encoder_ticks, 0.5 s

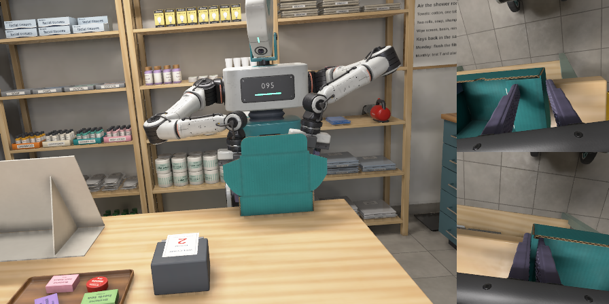R joints 67 36 -75 108 72 -98 69, 421 -140 24, 1 -2 -100, 1 100 -2, 9. L joints 109 29 -118 108 105 -57 70, 420 67 67, 0 -19 -98, 0 98 -19, 47. Torso joints 404. Base. Camera 1736 -170 497, -97 0 -23, 2 100 -7
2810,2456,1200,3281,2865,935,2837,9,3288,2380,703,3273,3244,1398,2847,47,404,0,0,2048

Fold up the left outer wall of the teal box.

2807,2446,1190,3267,2861,934,2833,6,3315,2258,681,3215,3263,1319,2899,44,403,0,0,2048
